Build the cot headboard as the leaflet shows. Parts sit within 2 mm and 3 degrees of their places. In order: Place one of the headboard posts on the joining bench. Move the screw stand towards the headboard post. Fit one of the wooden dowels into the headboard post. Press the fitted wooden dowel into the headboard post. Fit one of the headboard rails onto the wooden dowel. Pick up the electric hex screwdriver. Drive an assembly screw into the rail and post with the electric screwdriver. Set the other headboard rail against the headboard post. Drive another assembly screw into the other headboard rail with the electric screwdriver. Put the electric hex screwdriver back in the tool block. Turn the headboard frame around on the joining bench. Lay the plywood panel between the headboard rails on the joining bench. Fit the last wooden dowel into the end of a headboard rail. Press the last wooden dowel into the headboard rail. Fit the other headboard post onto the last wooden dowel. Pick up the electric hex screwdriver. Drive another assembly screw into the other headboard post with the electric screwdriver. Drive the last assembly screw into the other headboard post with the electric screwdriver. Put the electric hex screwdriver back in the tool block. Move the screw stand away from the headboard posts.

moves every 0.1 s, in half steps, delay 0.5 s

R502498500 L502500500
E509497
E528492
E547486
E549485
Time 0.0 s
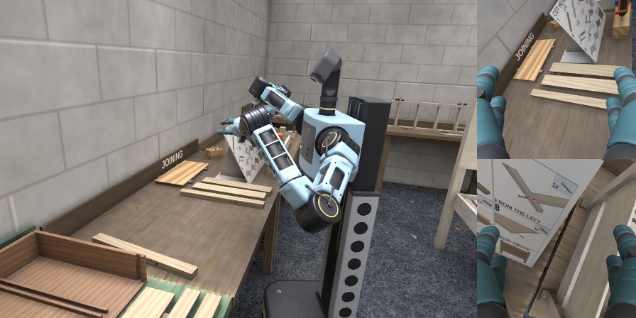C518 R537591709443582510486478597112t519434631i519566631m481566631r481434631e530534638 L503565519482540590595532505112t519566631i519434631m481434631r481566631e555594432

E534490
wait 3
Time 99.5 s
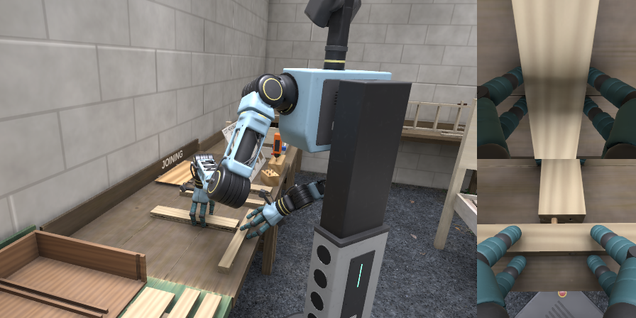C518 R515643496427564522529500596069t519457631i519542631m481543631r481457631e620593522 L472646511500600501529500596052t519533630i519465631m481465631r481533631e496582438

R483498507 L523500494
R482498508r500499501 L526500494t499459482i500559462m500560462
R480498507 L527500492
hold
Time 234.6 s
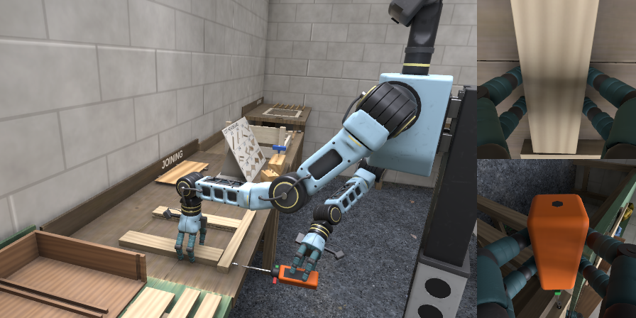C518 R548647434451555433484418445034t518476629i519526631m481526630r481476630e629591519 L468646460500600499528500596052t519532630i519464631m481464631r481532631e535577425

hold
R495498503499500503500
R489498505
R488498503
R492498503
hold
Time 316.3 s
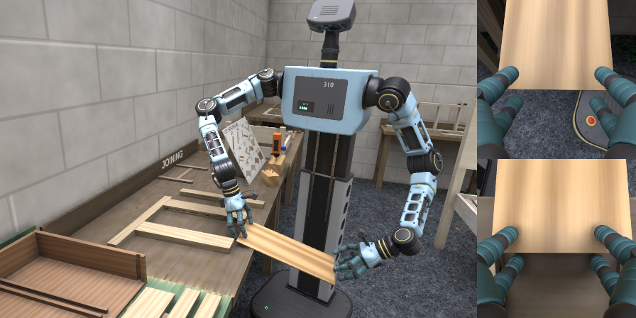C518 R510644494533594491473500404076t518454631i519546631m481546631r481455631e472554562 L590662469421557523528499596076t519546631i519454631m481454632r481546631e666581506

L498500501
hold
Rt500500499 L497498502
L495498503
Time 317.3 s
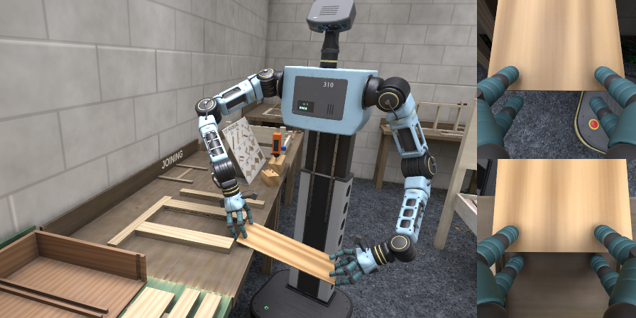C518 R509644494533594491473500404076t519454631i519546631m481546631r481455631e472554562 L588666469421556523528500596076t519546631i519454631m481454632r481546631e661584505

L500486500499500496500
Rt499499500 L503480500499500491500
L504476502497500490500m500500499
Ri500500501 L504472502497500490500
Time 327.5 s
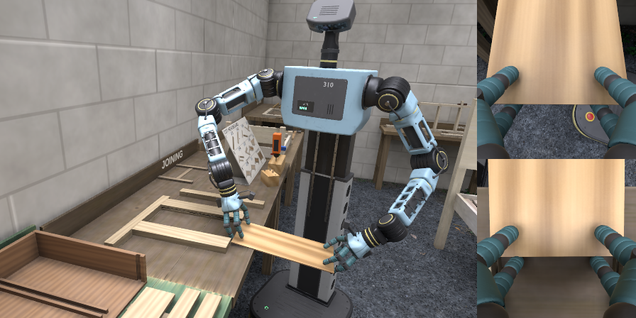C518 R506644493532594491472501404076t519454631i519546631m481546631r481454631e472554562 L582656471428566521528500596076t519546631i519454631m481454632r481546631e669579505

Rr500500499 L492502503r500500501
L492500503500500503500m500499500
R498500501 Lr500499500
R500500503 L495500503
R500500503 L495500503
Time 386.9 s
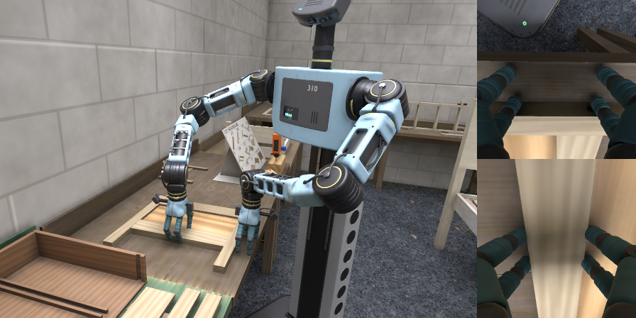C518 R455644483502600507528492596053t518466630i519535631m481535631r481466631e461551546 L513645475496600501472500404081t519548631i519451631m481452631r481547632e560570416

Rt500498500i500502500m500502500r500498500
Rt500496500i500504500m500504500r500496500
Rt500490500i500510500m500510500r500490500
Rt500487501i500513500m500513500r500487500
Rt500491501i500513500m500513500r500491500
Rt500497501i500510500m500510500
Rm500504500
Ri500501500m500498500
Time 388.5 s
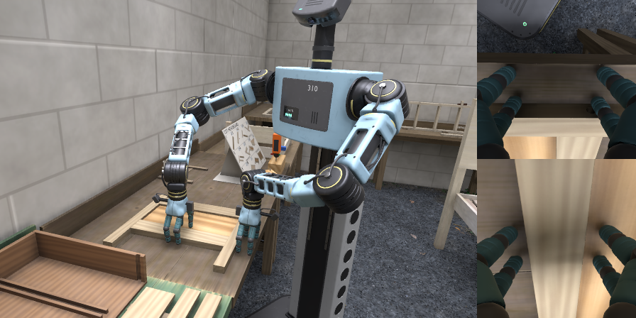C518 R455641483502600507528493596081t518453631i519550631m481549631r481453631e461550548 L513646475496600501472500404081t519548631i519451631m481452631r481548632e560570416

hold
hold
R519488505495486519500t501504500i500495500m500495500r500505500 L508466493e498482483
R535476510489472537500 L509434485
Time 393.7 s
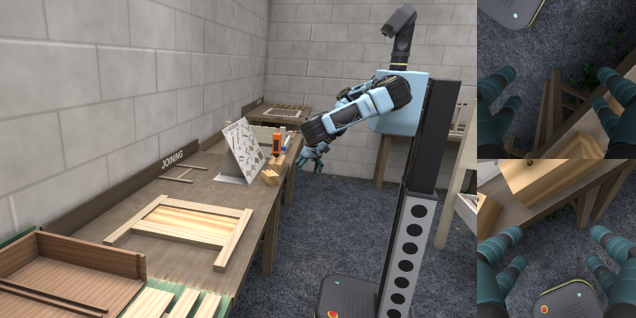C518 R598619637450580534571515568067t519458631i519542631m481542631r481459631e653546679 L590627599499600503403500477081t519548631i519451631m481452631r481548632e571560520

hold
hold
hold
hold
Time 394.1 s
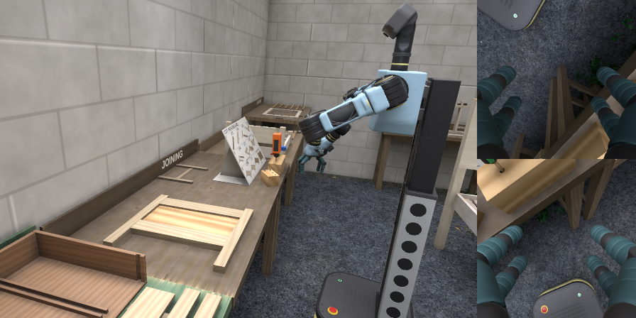C518 R603619642452580537574515565067t519458631i519542631m481542631r481459631e663546683 L593627604499600504402500482081t519548631i519451631m481452631r481548632e571560530

hold
R477488502513486514500
R454476506526472527500
R436468511538462537500
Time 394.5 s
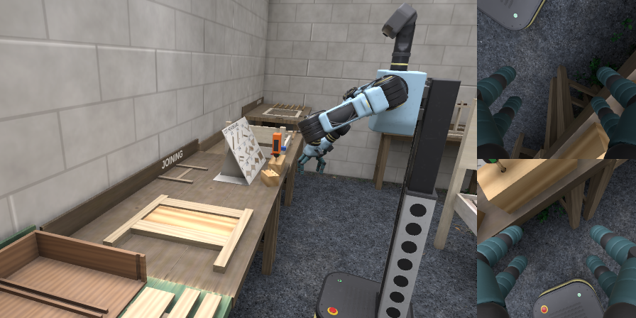C518 R603619642452580537574515565067t519458631i519542631m481542631r481459631e664546683 L593627604499600504402500482081t519548631i519451631m481452631r481548632e571560530

R429464514541458540500
R425462514542458542500
R425462514543456544500
R426464516543456544500
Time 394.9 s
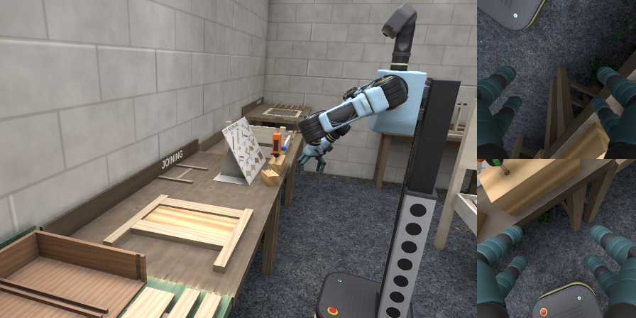C518 R600618643445575538570516570067t519458631i519542631m481542631r481459631e663546683 L593627604499600504402500482081t519548631i519451631m481452631r481548632e571560530

R429466514542458542500
R450474511532470529500
R473484504519482517500
R491494500508492507500
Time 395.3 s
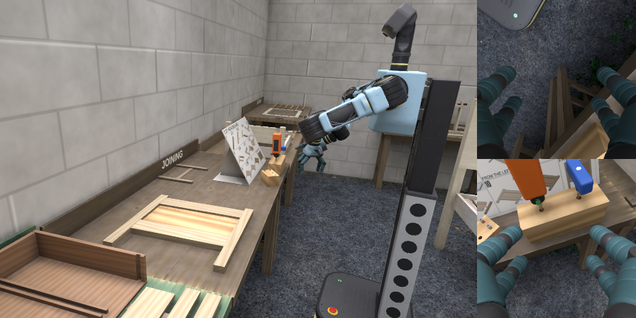C518 R589612645425554538551512585067t519458631i519542631m481542631r481459631e662546683 L593627604499600504402500482081t519548631i519451631m481452631r481548632e571560530

hold
R501498497
hold
R483498502t500504500i500492500m500493500r500507500
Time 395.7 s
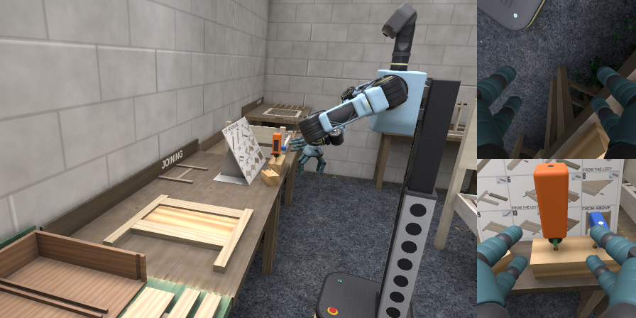C518 R577607647409529529530500595067t519458631i519542631m481542631r481459631e661545683 L593627604499600504402500482081t519548631i519451631m481452631r481548632e571560530

R455498508500504500500t500519497i500471495m500471495r500529495
R432498515t500509499i500486499m500487499r500513499
R423498519500506500500t500498500i500505500m500504500r500495500e453496485
R425498518i500515502
R430496520
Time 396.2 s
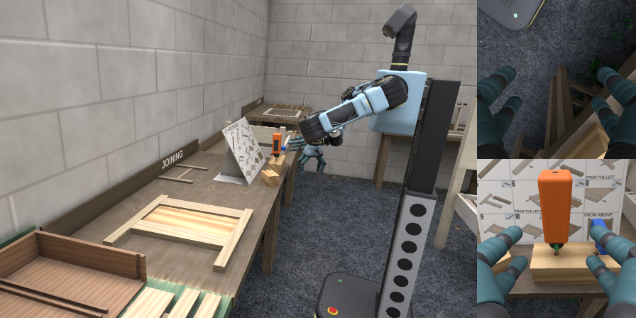C518 R577606647408528528529500596067t519458631i519542631m481542631r481459631e661545683 L593627604499600504402500482081t519548631i519451631m481452631r481548632e571560530

R445498515
Rt500499500r500498500
hold
Rm500501500
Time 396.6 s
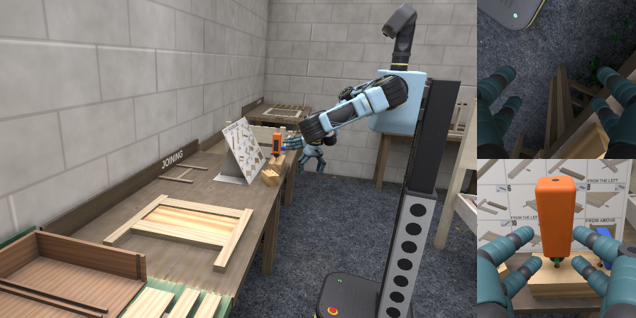C518 R568607650409528530531500595042t519468630i519526630m481527630r481473630e656545681 L593627604499600504402500482081t519548631i519451631m481452631r481548632e571560530

hold
hold
Rt500512500i500488500m500488500r500512500
hold
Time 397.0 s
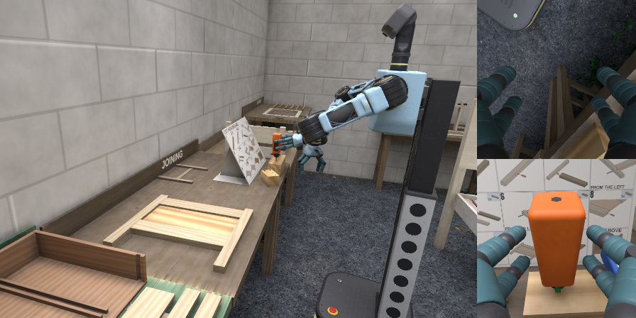C518 R558607653409528531532500595061t519461631i519538631m481538631r481461631e651545679 L593627604499600504402500482081t519548631i519451631m481452631r481548632e571560530

Rt500512500i500488500m500488500r500512500
Rt500511500i500488500m500488500r500512500
Rt500512497i500481495m500481495r500519495
Rt500528488i500459479m500458479r500540480
Rt500540475i500445456m500444456r500554458
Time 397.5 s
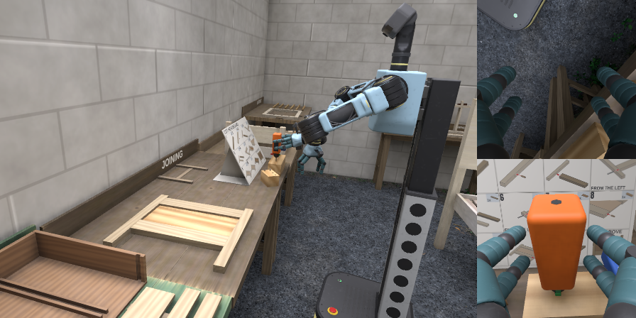C518 R558607653409528531532500595058t519463631i519537631m481537631r481463631e651545679 L593627604499600504402500482081t519548631i519451631m481452631r481548632e571560530

Rt500541475i500444454m500444454r500554456
Rt500540476
Rt500539477
R501488497i500445454
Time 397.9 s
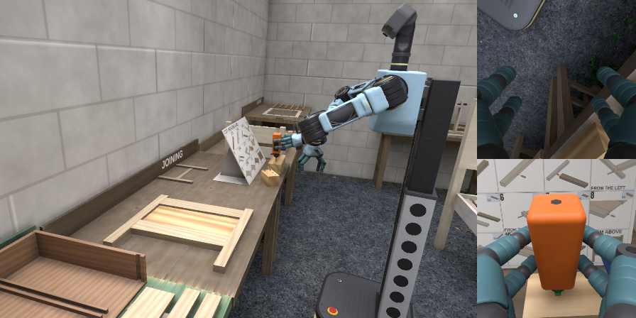C518 R558607653409528531532500595037t519474632i519527632m481528632r481474632e651545679 L593627604499600504402500482081t519548631i519451631m481452631r481548632e571560530

R501470497
R499452498
R501442497
R501438497
R501436497
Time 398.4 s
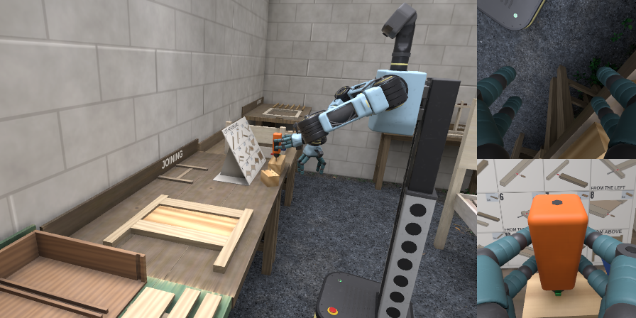C518 R558607653409528531532500595034t519476630i519526631m481526631r481476631e651545679 L593627604499600504402500482081t519548631i519451631m481452631r481548632e571560530

R501430497
R501420497
R501428497
R501450497
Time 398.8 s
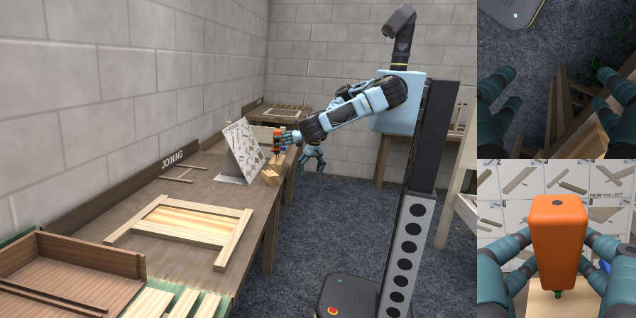C518 R558601653409528531532500595034t519476630i519526631m481526631r481476631e652542681 L593627604499600504402500482081t519548631i519451631m481452631r481548632e571560530

hold
hold
hold
hold
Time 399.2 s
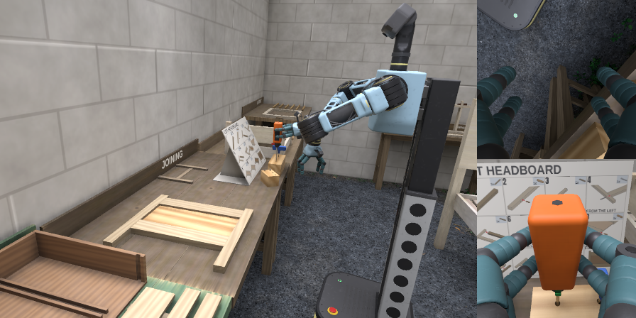C518 R558590653409528531532500595034t519476630i519526631m481526631r481476631e655537683 L593627604499600504402500482081t519548631i519451631m481452631r481548632e571560530

R479468493487516500500 L486496498503482483500t500494500i500507500m500506500r500496499
R453442485472530498500e441476479 L472494498503464465500t500488500i500513500m500512500r500490499
R431424477461542497500e416474465 L459492498505450451500t500488500i500513500r500489500
R424426470457548494500 L452492497504444445500t500488500i500512500m500511500r500488500
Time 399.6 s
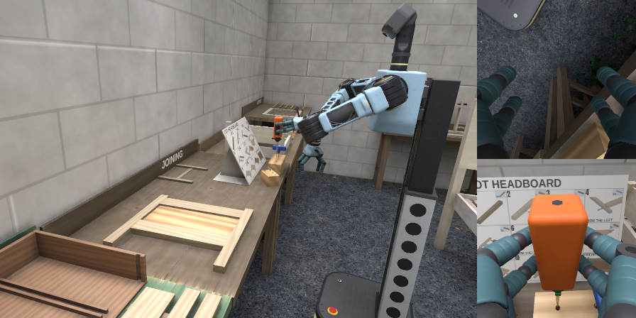C518 R558585653409528531532500595034t519476630i519526631m481526631r481476631e656534684 L593627604499600504402500482081t519548631i519451631m481452631r481548632e571560530

R420444458457552494500 L450492497504442445500t500488500i500512500m500512500r500488500
R428460443463550493500 L453492498504442445500t500488500i500512500m500512500r500488500
R458466416488536494500 L454492497506442444500t500488500i500512500m500512500r500488500
R491466393516516497500 L454492497506442444500t500490500i500512500m500512500r500488500
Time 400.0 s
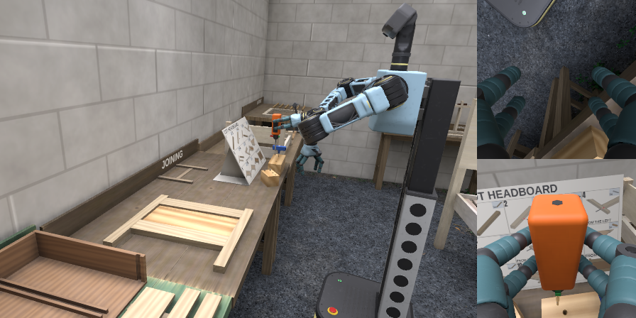C518 R554579653412531537541508591034t519476630i519526631m481526631r481476631e653533683 L591626604510599505405511471066t519541631i519459631m481459631r481543631e571560528

R525480386538496500500 L455492495506440444500t500495500i500505500m500506500r500495500
R545504394550484503500 L456492497504440445500t500497500i500505500m500506500r500495500
R547544418546482504500 L456492497504440445500t500496499i500506498m500507498r500494498
R539578439538484504500 L457494498504442445500t500486495i500521492m500521492r500479492
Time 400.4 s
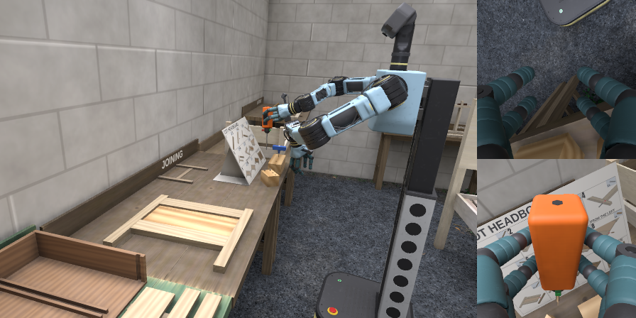C518 R541571647426544551564524573034t519476630i519526631m481526631r481476631e636531674 L584625605537592515427539444039t519527631i519472631m481471631r481530631e571562522

R526596461523490502500 L457496498504442445500t500495499i500507498m500508498r500492498
R515594480 L457496498506442444500t500503501i500496501m500496501r500502501
R509566491 L459494498506442444500i500490504r500509504
L459494498504442445500
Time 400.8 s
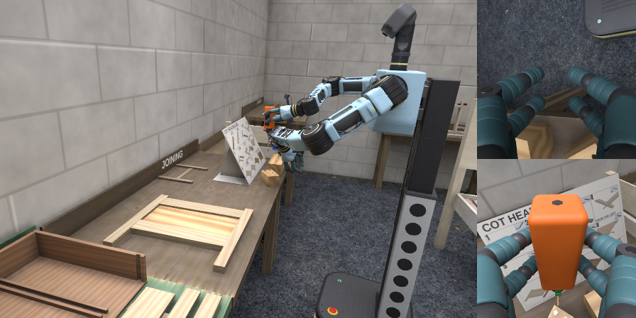C518 R545571628425531558563507577034t519476630i519526631m481526631r481476631e623531659 L576623605558574535470560426021t519518631i519481631m481481631r481521631e574566516

L461494497504442445500
L461494497504442445500
L462494498504440445500e523524478
L462494498504440445500
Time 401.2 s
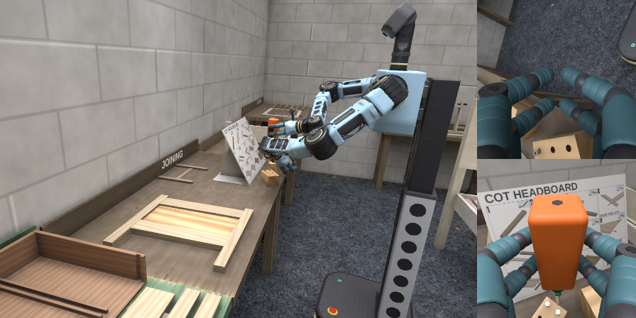C518 R547584623422525558560500580034t519476630i519526631m481526631r481476631e621537654 L569622605563555554509564424011t519514630i519487629m481488629r481513629e576569515

L462494498506440444500
L462492498506442444500
L463492498506442444500
L464494499504442445500
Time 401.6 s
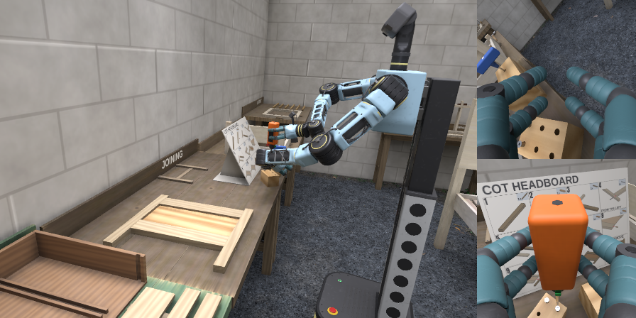C518 R548587623422525558560500580034t519476630i519526631m481526631r481476631e620539653 L562621605556535575552556435019t519518631i519482631m481482631r481518631e580573512

Rt500538478m500445453r500553457 L467496505504444447500
L468502513503448452500
L478516533504460462500
L486528549503472474500
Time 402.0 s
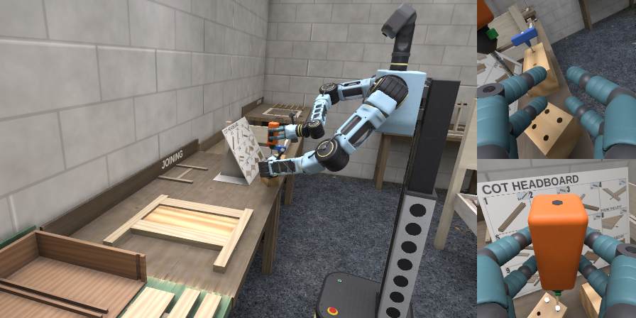C518 R548587623422525558560500580034t519476630i519526631m481526631r481476631e621540653 L555620605537517591584536459019t519518631i519482631m481482631r481518631e585578508

L497526546
hold
L503504512499498498500
hold
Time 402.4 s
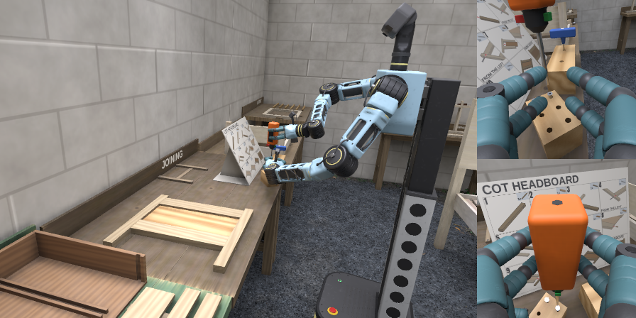C518 R548587623422525558560500580034t519476630i519526631m481526631r481476631e621540653 L548619607511508599599509488019t519518631i519482631m481482631r481518631e592582504

hold
hold
hold
hold
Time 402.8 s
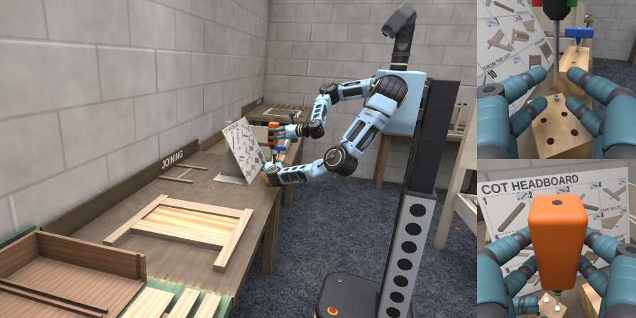C518 R548587623422525558560500580034t519476630i519526631m481526631r481476631e620540653 L547623613503507600600500497019t519518631i519482631m481482631r481518631e594584511

R504498503 L503498501
hold
hold
L503498501
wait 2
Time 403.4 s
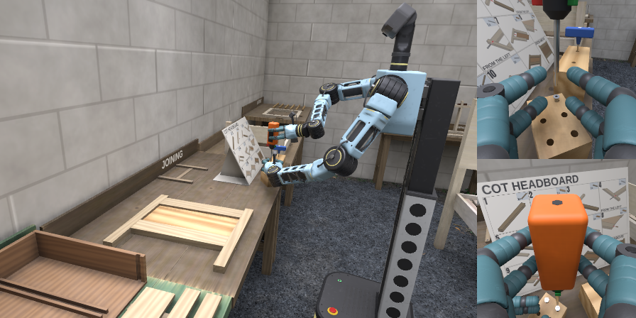C518 R548587623422525558560500580034t519476630i519526631m481526631r481476631e621540653 L547623613503507600600500497019t519518631i519482631m481482631r481518631e594584511

R504508498
R505520497503500501500
R505524497
R504522498
R504516498
R504514498
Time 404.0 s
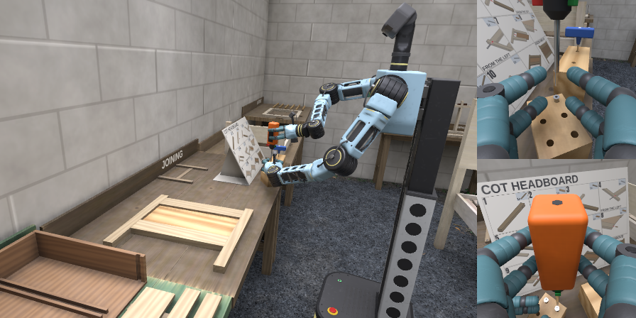C518 R548587623422525558560500580034t519476630i519526631m481526631r481476631e621539653 L547623613503507600600500497019t519518631i519482631m481482631r481518631e594584511

R502510499
hold
R502504499
hold
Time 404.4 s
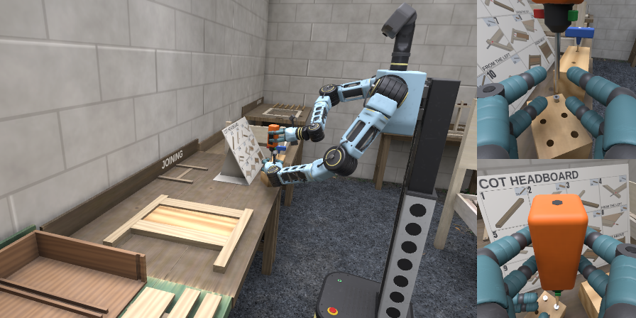C518 R548590623422524558560499580034t519476630i519526631m481526631r481476631e620541652 L547623613503507600600500497019t519518631i519482631m481482631r481518631e594584511

R503504501
R504504503
hold
R504500503
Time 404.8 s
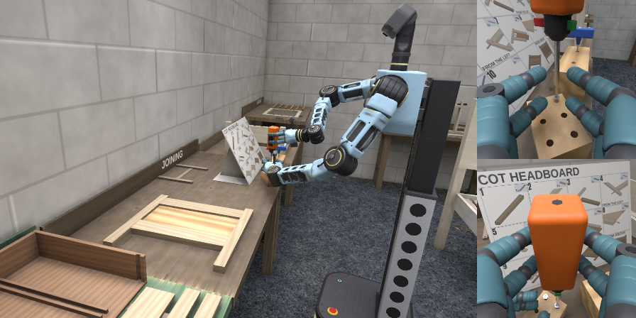C518 R548592623422524558560499580034t519476630i519526631m481526631r481476631e620543651 L547623613503507600600500497019t519518631i519482631m481482631r481518631e594584511

R503500501t499538479i500445453
hold
R502492499
R502484499
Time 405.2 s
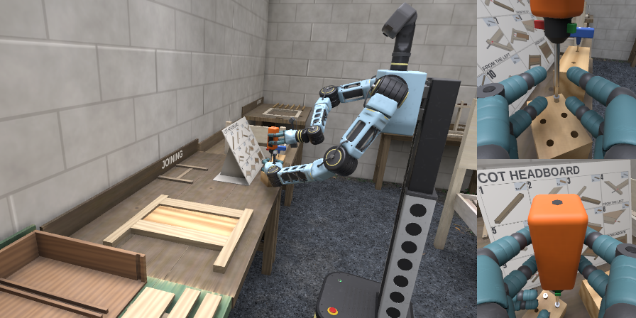C518 R548593623422524558560499580034t519476630i519526631m481526631r481476631e620543651 L547623613503507600600500497019t519518631i519482631m481482631r481518631e594584511

R503474501500500500500
R503466501
R504460500
R504456498
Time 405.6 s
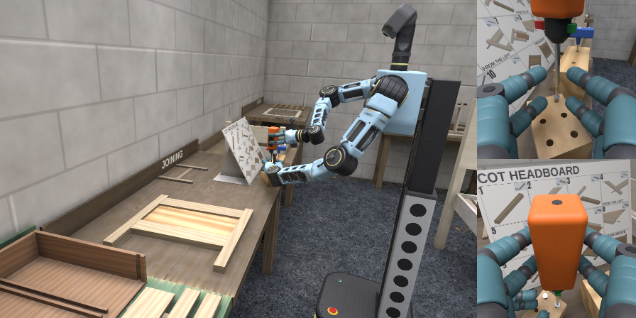C518 R548593623422524558560499580034t518475630i519526631m481526631r481476631e621543651 L547623613503507600600500497019t519518631i519482631m481482631r481518631e594584511

R502454499
R502458499
R503468501
R503480501
